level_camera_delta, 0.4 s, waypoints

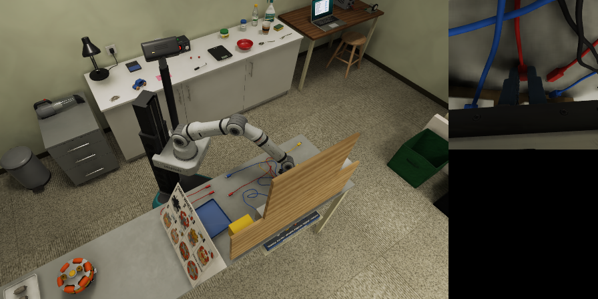R 465 1460 848, 50 82 -27, 48 0 87, 11. Base. Camera 1481, 0 78 62, 100 1 0

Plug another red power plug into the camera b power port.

R487371489502535503489
